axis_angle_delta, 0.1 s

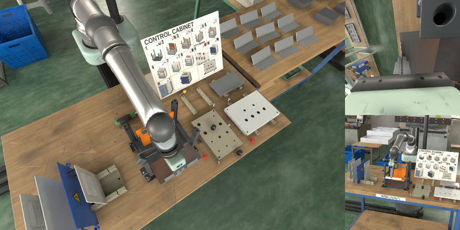R 854 -1 132, 41 1 -91, -91 -1 -41, 1. Base. Camera 935 -80 750, -40 26 -88, 52 85 2

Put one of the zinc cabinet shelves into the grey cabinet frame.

position: -2.6 0.0 -1.3; rotation: -0.03 1.00 0.00 8.2; gripper: 0.0
base: 0.0 0.0 0.0
